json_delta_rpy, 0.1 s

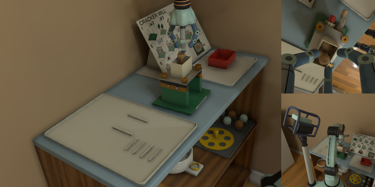R 463 -82 229, -1 -2 -100, -92 39 0, 42, tips 0 -29 146, 25 14 147, -25 15 146. Base. Camera 300 1037 713, 26 -82 -52, -97 -25 -9

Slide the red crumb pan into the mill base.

{"arm": {"position": {"x": -8.2, "y": -20.0, "z": -4.4}, "rotation": {"roll": 0.5, "pitch": -0.2, "yaw": -4.4}}}
